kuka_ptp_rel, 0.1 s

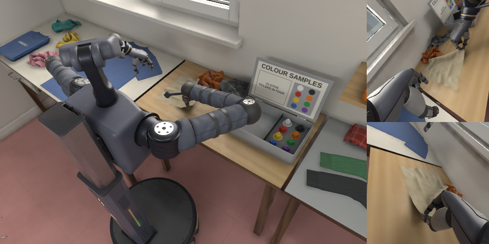R joints 82 31 -100 117 47 -57 57, 457 8 47, 0 0 -100, 74 67 0, 0, tips 15 41 123, 16 55 124, 7 45 63, -10 43 56, -22 42 51. L joints 64 80 -56 122 89 -62 3, 458 289 174, 0 0 -100, -79 61 0, 43, tips 15 -7 125, 15 -86 126, 6 -44 73, -10 -40 65, -21 -39 59. Torso joints 600. Base. Camera -259 -649 1006, 47 47 -75, 61 -79 -11

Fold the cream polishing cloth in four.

L: PTP_REL {A1 -0.85, A2 -0.60, A3 -0.54, A4 0.32, A5 -1.13, A6 0.86, A7 0.18}
L: GRIP(30.6)
L: SET_thumb({thumb_x 0.0, thumb_y -3.6, thumb_z 0.3})
L: SET_index({index_x 0.2, index_y 4.9, index_z 0.2})
